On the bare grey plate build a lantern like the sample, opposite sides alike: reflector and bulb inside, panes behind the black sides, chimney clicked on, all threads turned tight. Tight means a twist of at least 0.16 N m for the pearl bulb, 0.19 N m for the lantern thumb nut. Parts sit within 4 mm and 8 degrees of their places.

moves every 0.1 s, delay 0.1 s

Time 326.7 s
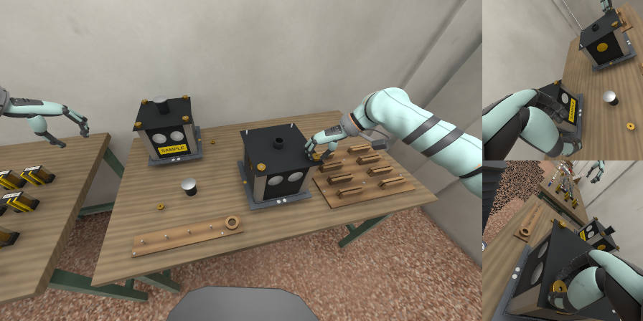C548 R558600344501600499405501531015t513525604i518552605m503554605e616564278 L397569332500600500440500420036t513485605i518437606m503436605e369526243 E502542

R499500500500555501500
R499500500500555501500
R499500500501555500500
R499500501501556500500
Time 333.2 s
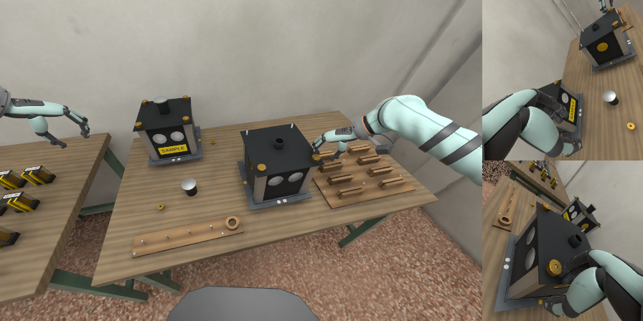C548 R567601346499600500411499545034t513517604i517565605m504562606e621563272 L397570332500600500440500420036t513485605i518437606m503436605e369526243 E502542

R502498485500486500500
R497499484500486500500i501497500
R495500485500486499500i501500500
R491500486499485499500i501503500m501503500
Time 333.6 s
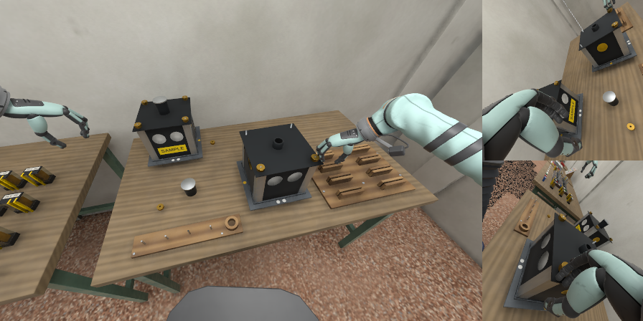C548 R568600342499600501404499529029t513517604i517558605m502559605e621563271 L397569332500600500440500420036t513485605i518437606m503436605e369526243 E502542

R487501488499485499500i500504501m501509502
R484501496499485499500m501512503
R484501506499485499500m501514503
R487501513500486499500m501511502
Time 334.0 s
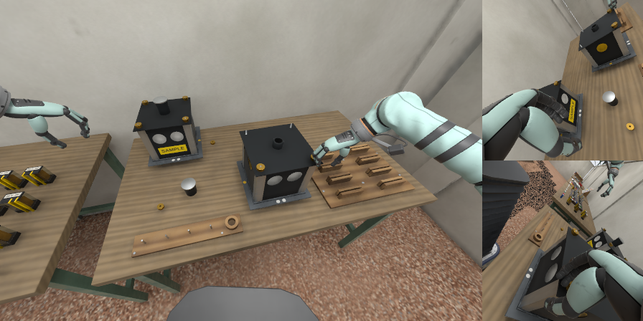C547 R564601339499600500400499505031t513517604i517561606m504560605e619564275 L397569333500600500440500420036t513485605i518437606m503436605e369526244 E502542

R493499517500487500500
R495499514500490500500
R493499506m499497500
R493498500m499495499
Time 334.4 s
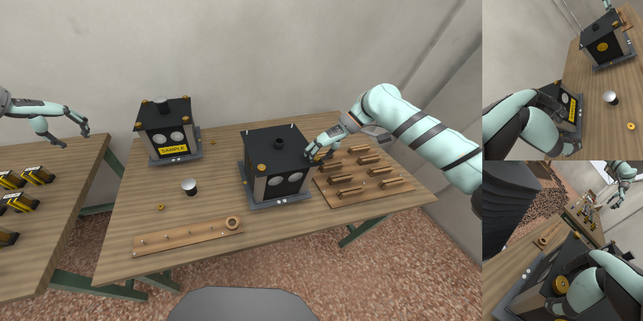C548 R560601344499600500401499488036t513517604i517562606m505568606e612565283 L397570332500600500440500420036t513485605i518437606m503436605e369526243 E502542

Rm499495499
R499499499500500500500
Rm500498500
hold
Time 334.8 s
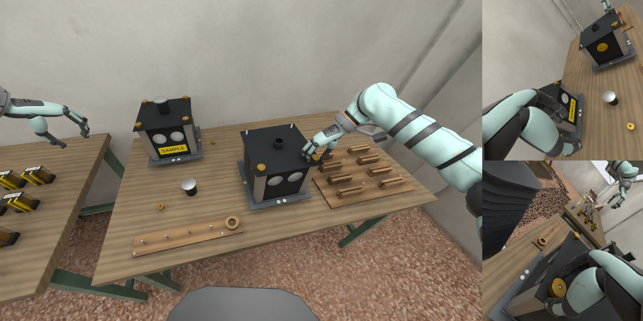C547 R559601345500600500401500488033t513517604i517562606m504563605e610565285 L397570332500600500440500420036t513485605i518437606m503436605e369526243 E502542

R503498498
R508497498
R509497502
R505498510
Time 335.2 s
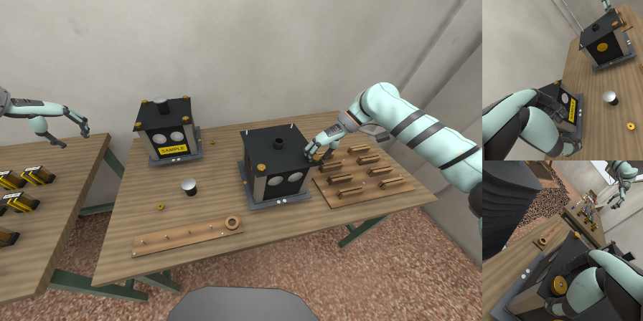C548 R561601345500600500401500488033t513516604i517563606m504562605e611565284 L397570332500600500440500420036t513485605i518437606m503436605e369526243 E502542

R505499514
R509499514i500495499
R514500507i500494499
R517499498i500493499
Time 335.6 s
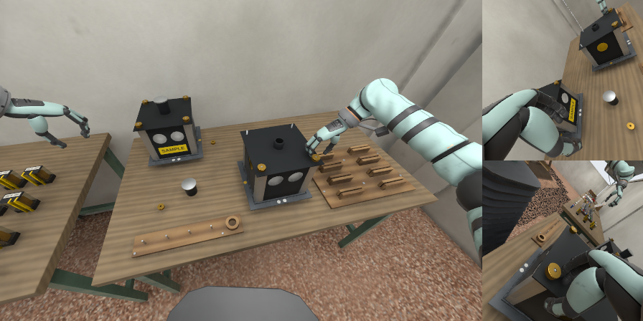C548 R563601350500600499401499488034t513516604i517564606m504562605e608565287 L397570333500600500440500420036t513485605i518437606m503436605e370526243 E502542

R515499489
R510498483i501496499
R505499480
R501500479i502502500
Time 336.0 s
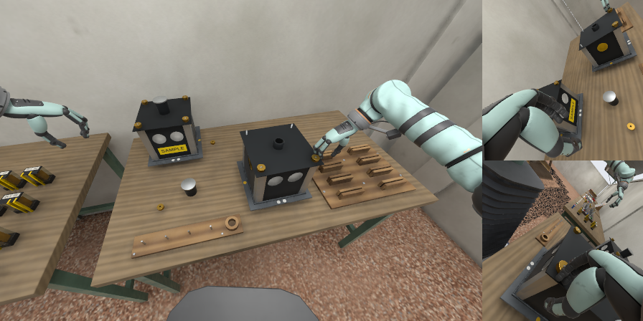C548 R568600346500600500401500488030t513516604i517558604m502561605e611564283 L397570332500600500440500420036t513485605i518437606m503436605e369526243 E502542

R496501479i500503501m501503501
R490501480m502508502
R485502488m501512503
R483502499i500501500m501511503
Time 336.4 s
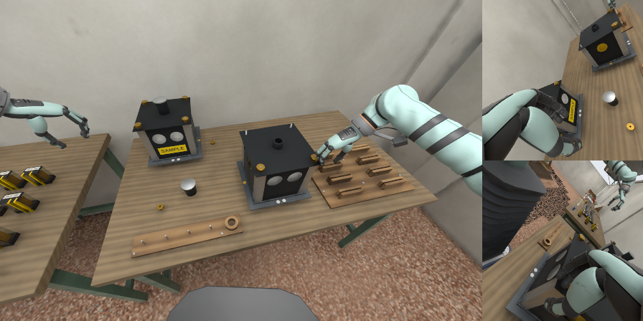C547 R566600340499600501401499488030t513517604i518561605m503557604e616564279 L397569332500600500440500420036t513485605i518437606m503436605e369526243 E502542

R485501509m501509502
R490499515
R492499514
R492500506m499499500
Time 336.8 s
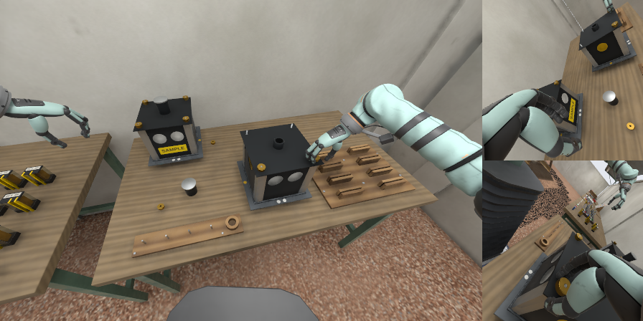C547 R561601344500600500401500487035t513517604i518562605m505567606e612565283 L397570333500600500440500420036t513485605i518437606m503436605e369526244 E502542

R493499500m499496499
Rm499496499
Rm499496499
hold
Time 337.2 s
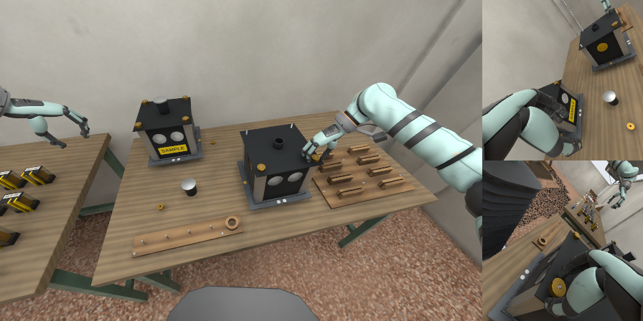C547 R559601345500600500401500488033t513517604i518562605m504563605e610566285 L397570332500600500440500420036t513485605i518437606m503436605e369526243 E502542

hold
Rt500504500i500495500m500495500
hold
Rt500504500i500495500m500495500
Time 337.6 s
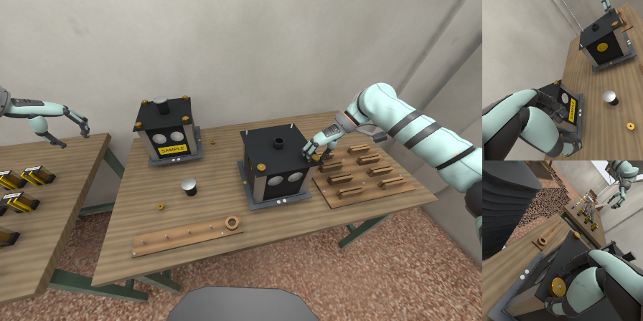C548 R559601345500600500401500488029t513518604i518559605m503560605e610566284 L397570332500600500440500420036t513485605i518437606m503436605e369526243 E502542

Rt500504500i500495500m500495500
Rt500504500i500495500m500495500
Rt500504500i499500500m500495500
Rt500504500i500501500m500499500
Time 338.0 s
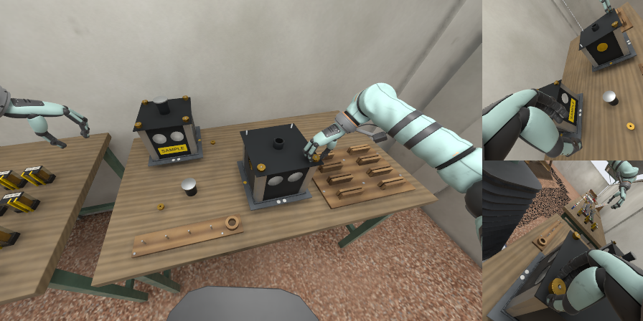C547 R559601345500600500401500488021t513522604i518556606m503555605e610566285 L397570332500600500440500420036t513485605i518437606m503436605e369526243 E502542

Rt500502499i500497499
Rt500503499i500494499m500499499
hold
Rm500497499
hold
R501499499
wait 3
R501499499500512500500
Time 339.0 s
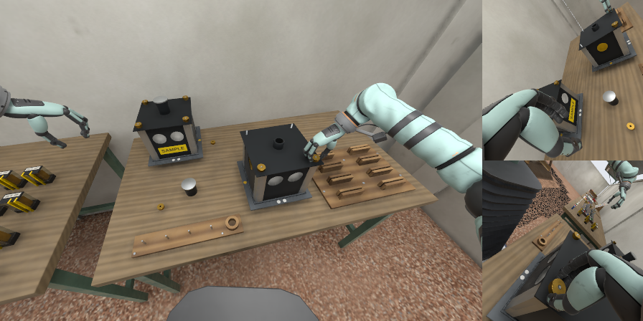C547 R559601345500600500401500488018t513523604i518555606m503553605e610566285 L397570332500600500440500420036t513485605i518437606m503436605e369526243 E502542

R501499499500535499500
R502499499500550499500
R502499498501554500500
R501499498501555501500t501504499
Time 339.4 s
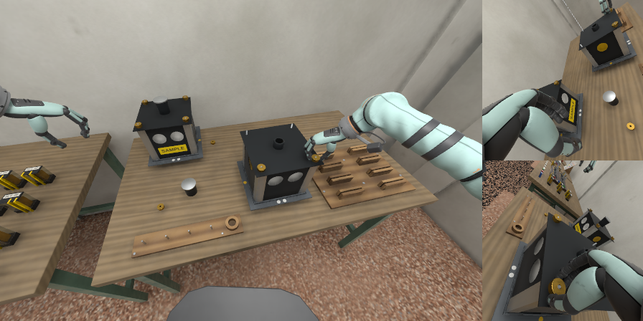C548 R559601345501600499405501531018t512523604i518554606m503552605e617565277 L397570332500600500440500420036t513485605i518437606m503436605e369526243 E502542

R501499499501555501500m500499500
R501499499501555500500
R501499499501555500500t502504500
R501499499501556500500
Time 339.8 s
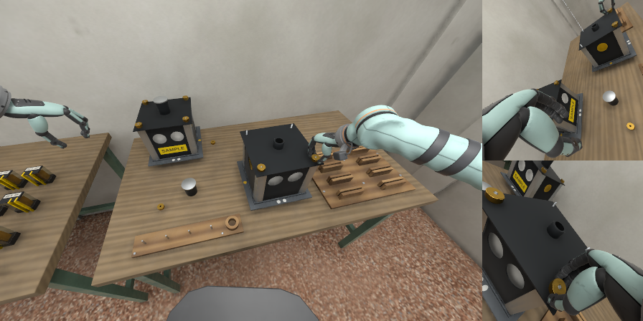C547 R559601345501600499469501595018t512524604i518554606m503553605e622559273 L397570333500600500440500420036t513485605i518437606m503436605e369526243 E502542

R501499499500556500500
R501499499500555500500
R501499499500556499500
R500499499501543498500t501502500i500498500m500499500
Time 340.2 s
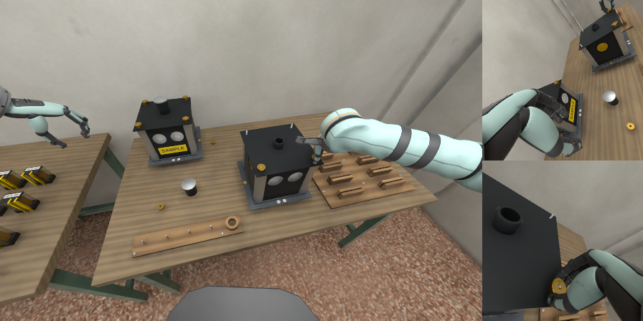C547 R559601345499600499550501587018t512523605i518554606m503553605e614556283 L397570333500600500440500420036t513485605i518437606m503436605e369526243 E502542

R500498499501520498500t501500500i500501500m500501500
Rt501499500
R501498499499501500500t501499500i500502500m500502500
Rt501498500i500502500m500502500
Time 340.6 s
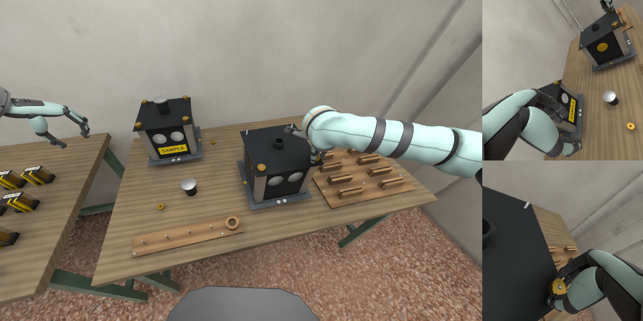C547 R559601345500600500572500569020t511522605i518555606m503554606e607552290 L397570332500600500440500420036t513485605i518437606m503436605e369526243 E502542

R501498499500500500500t501497500i500503500m500503500
R501499499500487500500t501495500i500505500m500506500
R501500498500465500500t501497500
R501500498500451500500
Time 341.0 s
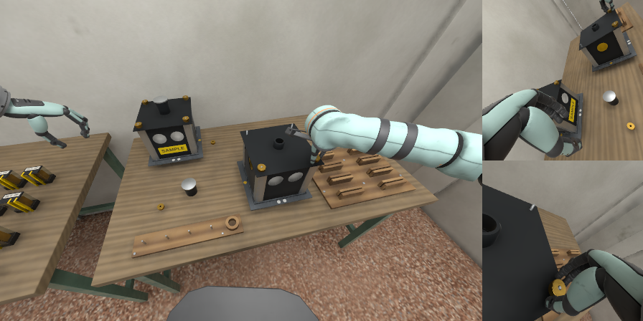C548 R559601345500600499561501579028t512518605i518559606m503559606e608553289 L397570332500600500440500420036t513485605i518437606m503436605e370526243 E502542

R502499498500446501500i499501500
R502499499500444501500
R501500499501444501500
R500500500501444501500
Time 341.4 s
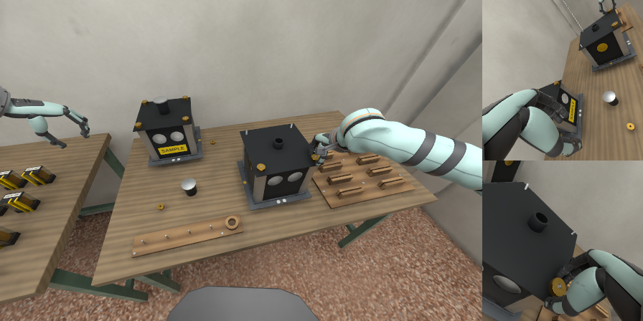C547 R558601345501600499484501599031t513518605i517561606m503561606e619559276 L397569333500600500440500420036t513485605i518437606m503436605e369526244 E502542

R500499500500445501500
R501499500500445501500i501499500
R501499500500445501500
R500499499500445500500t500506500i500494500m500494500
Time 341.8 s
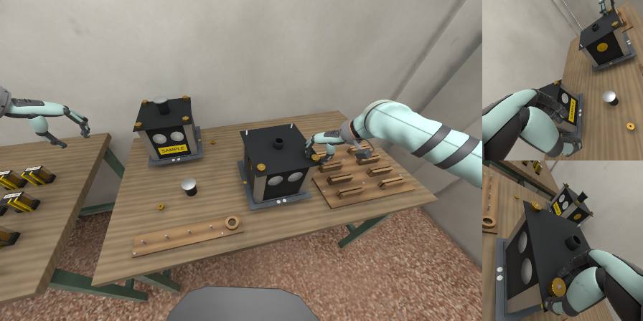C547 R559601345500600499417501555031t513518605i518561606m503561605e621561273 L397570333500600500440500420036t513485605i518437606m503436605e369526243 E502542

R500499499500444500500i500494500
R500499499500456501500t500506500i500494500m500494500
R499499499501479500500t500505500i500493500m500494500
R500499498t500505500i500499500m500494500
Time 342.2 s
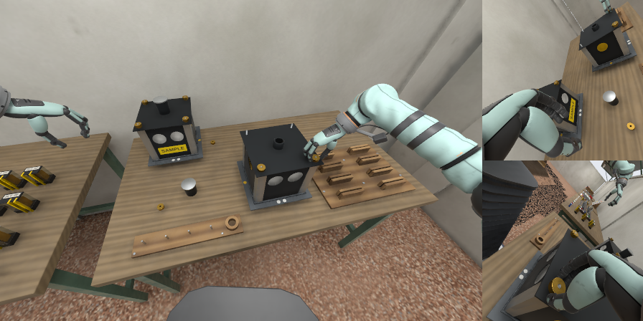C548 R559601345499600500401499489020t513523605i518556606m503555606e611565284 L397570332500600500440500420036t513485605i518437606m503436605e369526243 E502542

Rt499500499i500500499m500494499
Rt500503499i500498499m500498499
Rt501507498i500492498
R501499499499512500500t501508499m501498499
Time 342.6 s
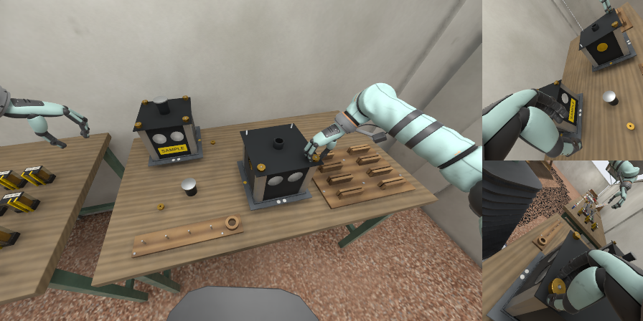C547 R559601345500600500401500487018t512523605i518555606m503552606e611565284 L397570332500600500440500420036t513485605i518437606m503436605e369526243 E502542

R501499499499535500500t501507499
R502499498500550500500i499494499
R502499498501555500500t504508498m500497499
R502500499501555500500i499495499e516488481
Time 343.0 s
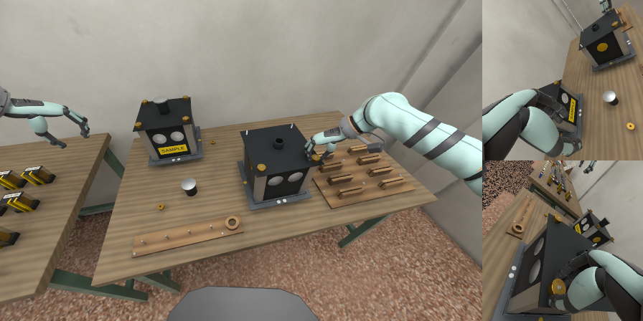C548 R559601345501600499405501531018t510523605i519553606m504553606e618563277 L397570332500600500440500420036t513485605i518437606m503436605e369526243 E502542

R502500500501555500500
R502500501501556501500
R503500501501556501500
R503500500501556500500
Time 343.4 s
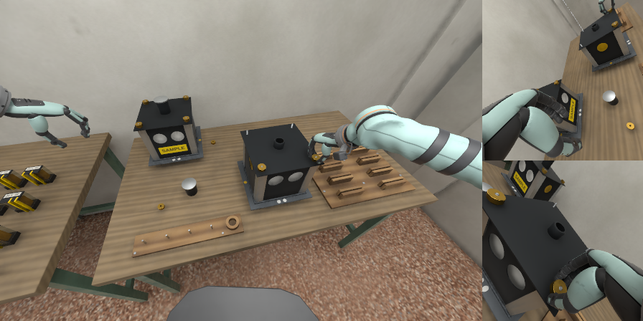C547 R559601345501600499459501591017t512524605i519552606m503554606e622558273 L397570333500600500440500420036t513485605i518437606m503436605e370527244 E502542

R503500499500556500500
R501500499500556500500
R501500499500556499500
R502499498501544499500t501503499i499498499m500498499
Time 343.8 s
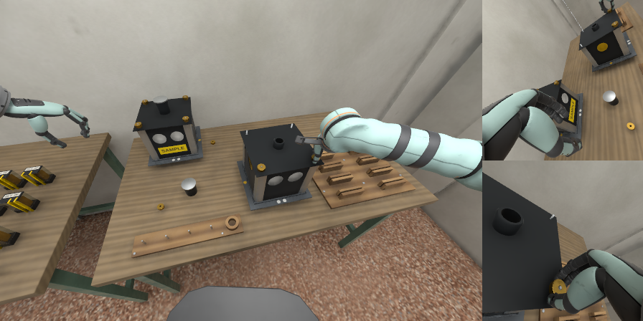C548 R558601345499600499549501587017t512524605i519553606m503553606e614556283 L397570333500600500440500420036t513485605i518437606m503436605e369526243 E502542

R502498497501521499500t499500500i500501500m500500501
Rt501499500i500501500m500501500
Rt501498500i500502500m500502500
Rt501498500i500502500m500503500
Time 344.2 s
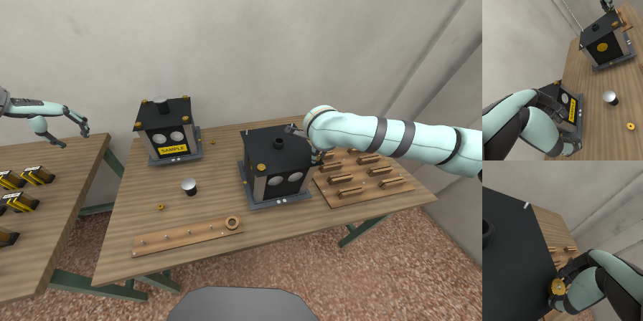C548 R559601345500600501572500569019t510522605i519555606m503554606e607552290 L397569332500600500440500420036t513485605i518437606m503436605e369526243 E502542

Rt500497500i500503500m500504500
R500499499499491500500t501495500i500507500m500507500
R501500499499475500500t501497500i499505499m500505499
R502500499500463500500t502498500
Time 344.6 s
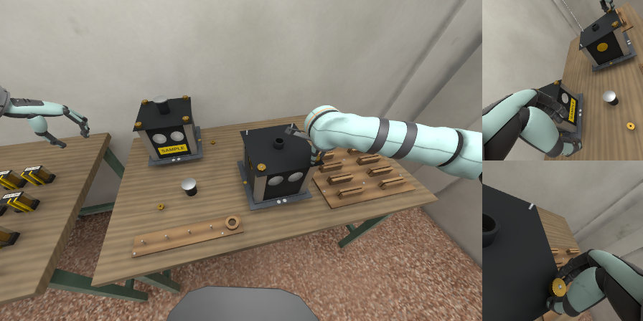C548 R559601345500600499564501577028t511518604i519560606m503559606e608552289 L397570332500600500440500420036t513485605i518437606m503436605e370526243 E502542

R502499499501460500500t501500500
R501499499501459501500t501506500i500495500m500495500
R501499499500459501500i500496500
R501499499501468500500i500496500
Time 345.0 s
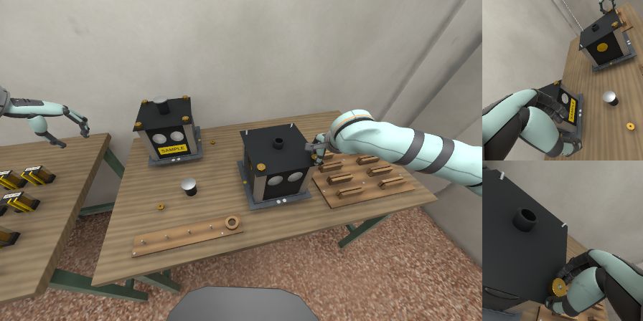C547 R558601345500600500517500599029t512519604i518560605m503560605e617558279 L397569332500600500440500420036t513485605i518437606m503436605e369526243 E502542

R501498500501485500500t500505500i500495500m500495500
Rt500499500m500495500
Ri500495500m500495500
R500499499i500501500m500495500
